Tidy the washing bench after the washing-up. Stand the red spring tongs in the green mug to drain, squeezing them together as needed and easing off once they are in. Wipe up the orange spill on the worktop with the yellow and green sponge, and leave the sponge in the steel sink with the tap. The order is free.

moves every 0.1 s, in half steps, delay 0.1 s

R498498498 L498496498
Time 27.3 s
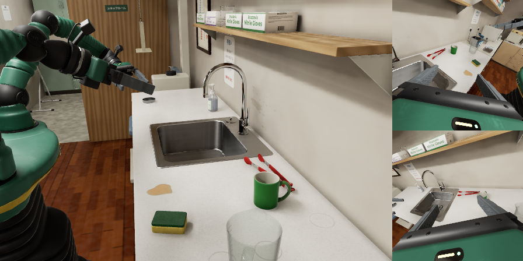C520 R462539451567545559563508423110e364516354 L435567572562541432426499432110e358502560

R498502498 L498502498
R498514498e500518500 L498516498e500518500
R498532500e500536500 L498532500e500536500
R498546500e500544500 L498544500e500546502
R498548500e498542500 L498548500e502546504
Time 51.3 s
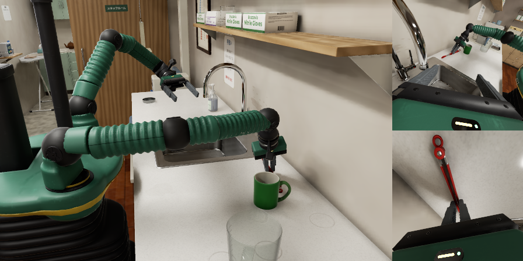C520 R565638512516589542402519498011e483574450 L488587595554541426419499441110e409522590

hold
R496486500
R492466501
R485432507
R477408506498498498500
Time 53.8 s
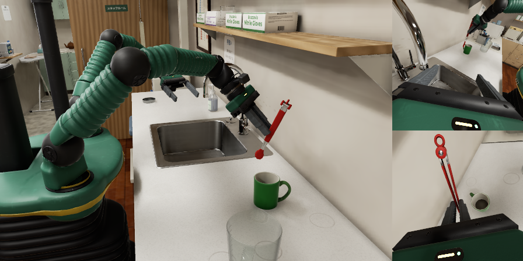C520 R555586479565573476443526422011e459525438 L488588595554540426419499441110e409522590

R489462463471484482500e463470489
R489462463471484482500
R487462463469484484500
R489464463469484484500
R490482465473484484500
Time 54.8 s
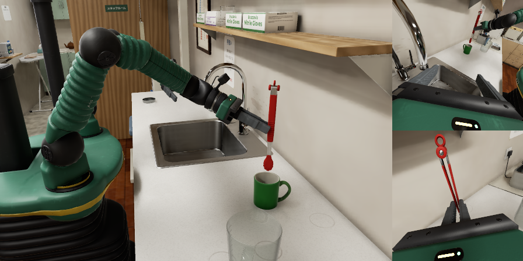C520 R551579465585543470467500406011e444514435 L488588595554541426419499441110e409522590

hold
hold
hold
hold
R500496498
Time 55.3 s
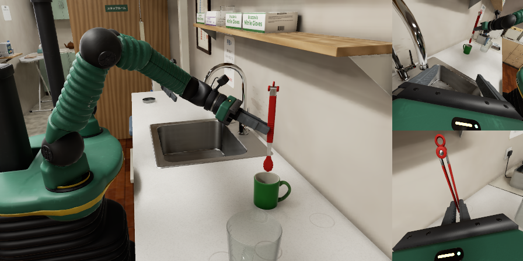C520 R551580465586542470467500406011e444514435 L488588595554541426419499441110e409522590

R500496496
hold
hold
hold
R496508498
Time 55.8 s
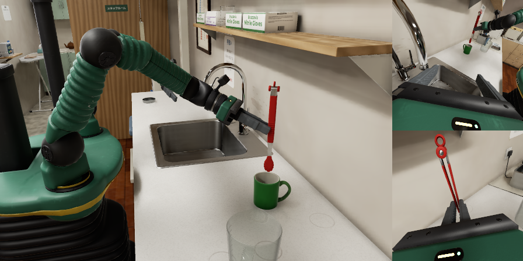C520 R551580465586542470467500406011e444514435 L488588595554541426419499441110e409522590

R496520500e521514493
R496540502e531522492
R496556500500500500510e538528495
R496562500500500500508e542530497
R496562500e542532499
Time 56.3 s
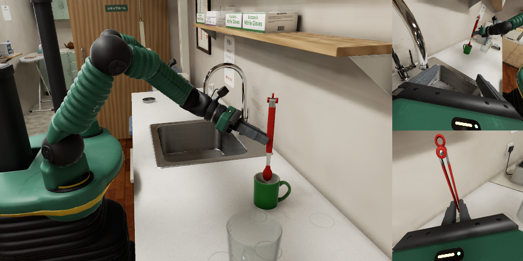C520 R551590465586542470467500406019e450518434 L488588595554541426419499441110e409522590

R496558500e538532501
R496554500e534532500
R498542498e528528500
R498532496
R498520498
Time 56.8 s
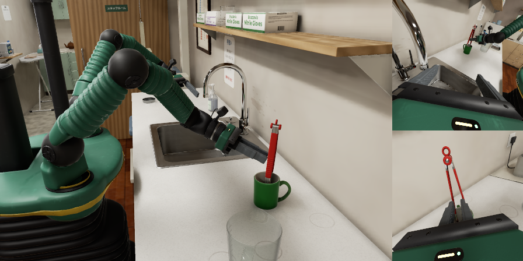C520 R551604466586542470467500406019e459526434 L488588595554541426419499441110e409522590

R498512498
hold
hold
R498498498
hold
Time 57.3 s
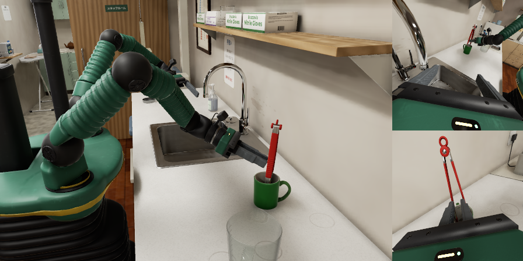C520 R551607466586542470467500406019e461528434 L488588595554541426419499441110e409522590

R498498498500500500517
hold
hold
hold
R496496498500500500534
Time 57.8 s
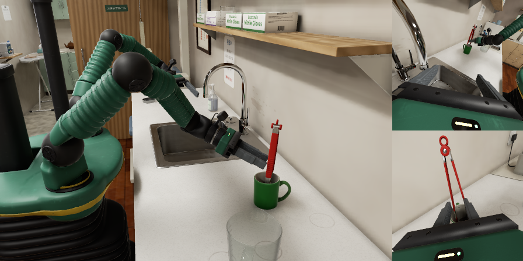C520 R551607466586542470467500406036e461528434 L488588595554541426419499441110e409522590

R492494499
R488492501
R476486504
R463480509
R451472515
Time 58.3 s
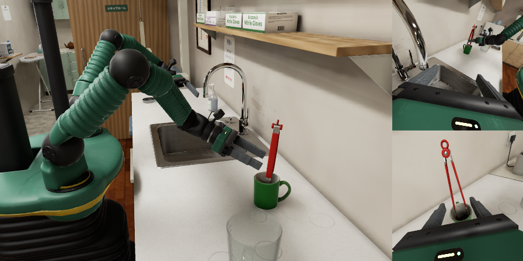C520 R547605467586542470467500406070e459526435 L488588595554541426419499441110e409522590

R438468520e469470510
R426462525e461466511
R418458526e451460519
R418458526e446458522
R424460523e446464520
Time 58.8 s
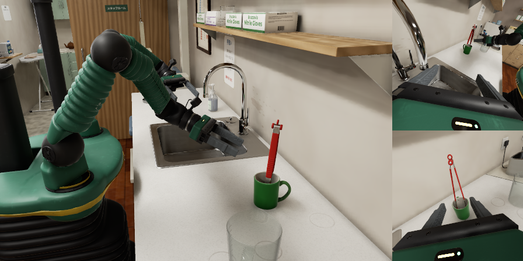C520 R529596473586542471468500405070e449517438 L488588595554540426419499441110e409522590

R445470516
R465482510
R484490503
hold
hold
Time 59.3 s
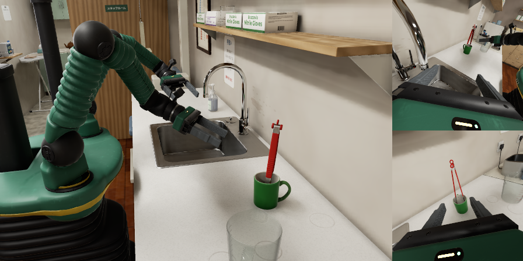C520 R518591477586542470467500406070e439511442 L488588595554540426419499441110e409522590

hold
hold
hold
hold
hold
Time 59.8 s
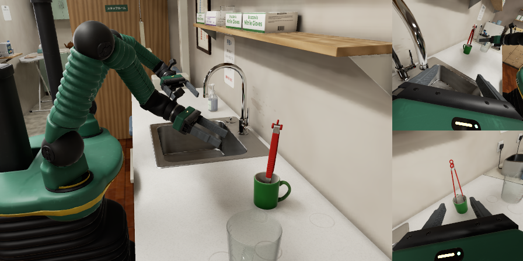C520 R518591477585542470467500406070e439511442 L488588595554541426419499441110e409522590

hold
hold
hold
hold
hold
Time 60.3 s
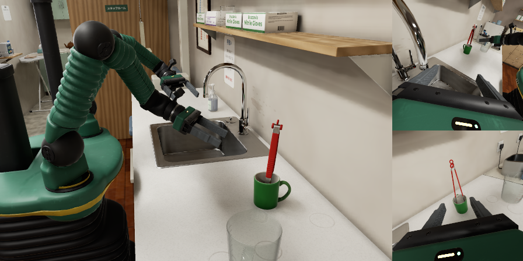C520 R519591477585542470467500406070e439511442 L488588595554541426419499441110e409522590

hold
hold
hold
hold
hold
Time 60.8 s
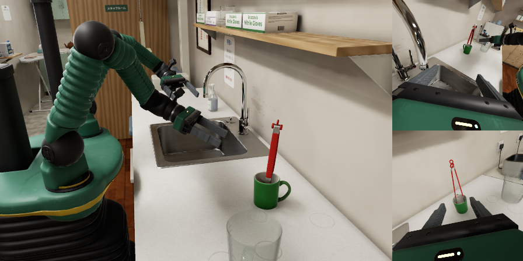C520 R519591477585542470467500406070e439511442 L488588595554541426419499441110e409522590

done
